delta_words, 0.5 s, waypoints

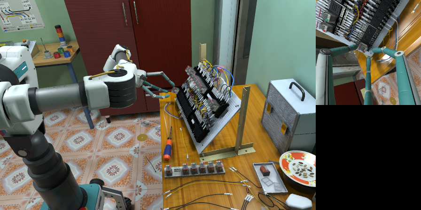R -11 578 936, 78 61 12, -60 79 -10, 42, tips 0 -43 200, 17 10 200, -17 10 199. Base. Camera 672, -6 57 82, 99 11 0

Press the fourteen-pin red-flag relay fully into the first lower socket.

R right 5 down 25 tipaway 0 open 1t500500500i500500500m500500500 B500500500
